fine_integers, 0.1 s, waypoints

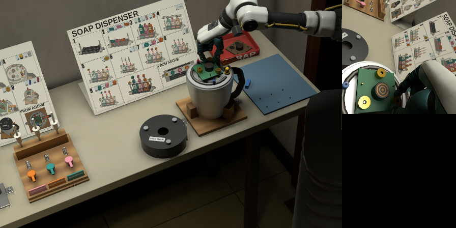R 446 -392 1003, 0 1 -100, 99 11 0, 4, tips 15 34 124, 16 62 125, 7 44 65, -10 41 58, -21 41 53. Base. Camera 202 1000 2150, 19 -69 -70, -98 -20 -7
44589,-39221,100281,-20914,-23379,-73,401,1469,3369,12376,1576,6152,12533,679,4387,6520,-966,4093,5843,-2150,4064,5257,0,0,0

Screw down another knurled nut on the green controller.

44633,-39233,100299,-25798,-18021,19,0,1669,4469,12076,1776,4852,12133,677,4467,6433,-965,4156,5729,-2125,4081,5215,-14,-17,-15
